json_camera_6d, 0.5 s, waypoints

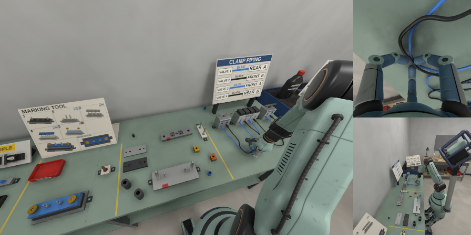R 470 206 718, -1 65 76, 60 -60 53, 13, tips 0 -16 133, 11 6 134, -12 7 133. Base. Head -15 45. Camera 673, 0 -71 -71
{"arm": {"position": [0.470, 0.206, 0.718], "rotation": [-0.801, -0.461, 0.381, 0.598, -0.603, 0.528], "gripper": 0.013, "thumb": [0.000, -0.016, 0.133], "index": [0.011, 0.006, 0.134], "middle": [-0.012, 0.007, 0.133]}, "base": [0.000, 0.000, 0.000], "head": [-0.260, 0.785]}

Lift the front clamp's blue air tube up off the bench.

{"arm": {"position": [0.470, 0.198, 0.711], "rotation": [-0.801, -0.461, 0.383, 0.599, -0.602, 0.528], "gripper": 0.000, "thumb": [0.000, -0.010, 0.131], "index": [0.004, 0.002, 0.130], "middle": [-0.005, 0.003, 0.130]}, "base": [0.000, 0.000, 0.000], "head": [-0.260, 0.785]}
